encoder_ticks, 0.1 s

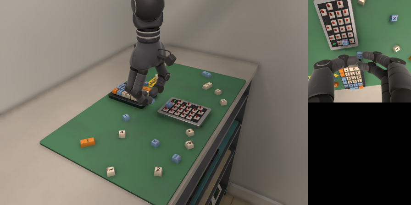R joints 112 19 -125 103 -59 14 66, 752 -40 58, 0 1 -100, -28 96 1, 3, tips 0 -15 159, 15 16 161, -15 6 158. Torso joints 695. Base. Camera 194 257 458, 73 -41 -55, -49 -87 -1
3317,2261,631,3219,1379,2204,2797,3,0,-15,159,15,16,161,-15,6,158,695,0,0,2048

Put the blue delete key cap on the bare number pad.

3324,2304,612,3244,1378,2193,2694,0,0,-11,156,15,8,158,-15,7,158,695,0,0,2048
